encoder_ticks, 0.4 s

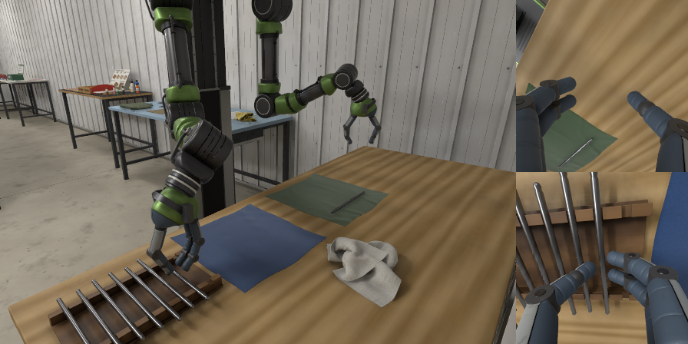R joints 28 15 84 -41 -77 -116, 502 -537 906, 0 -10 -99, 1 99 -10, 13, tips 0 -15 146, 12 14 146, -12 14 146. L joints 7 -7 125 -18 -81 -155, 450 297 983, 0 0 -100, 82 57 0, 60, tips 0 39 146, 12 -38 147, -12 -38 147. Torso joints 718. Base. Camera 980 -808 1279, -65 68 -34, 73 69 -1
2366,2215,3005,1585,1172,729,13,0,-15,146,12,14,146,-12,14,146,2123,1965,3466,1843,1127,289,60,0,39,146,12,-38,147,-12,-38,147,718,0,0,2048

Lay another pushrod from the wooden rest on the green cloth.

2365,2217,2983,1582,1186,742,13,0,-15,146,12,14,146,-12,14,146,2123,1965,3466,1843,1127,289,60,0,39,146,12,-38,147,-12,-38,147,718,0,0,2048
